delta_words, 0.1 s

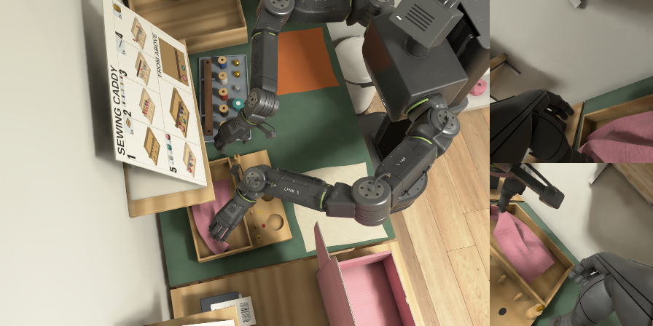R -91 1311 558, -2 100 -1, -93 -3 -37, 59, tips 13 4 105, 17 75 106, 3 75 105, -11 76 102, -23 77 91. L -122 1340 325, -19 96 -19, 68 27 68, 61, tips 13 -3 105, 18 -75 105, 3 -77 105, -10 -77 102, -24 -78 90. Base. Camera 1458, -4 93 36, 100 4 0

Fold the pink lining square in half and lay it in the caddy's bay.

R down 1 close 1t500500500i500500500m500500500r500500500l500500500 L right 21 up 18 away 13 tipaway 3 cw 2 tipright 3 close 1t500499500i500501500m500501500r500500500l500500500 B500500500
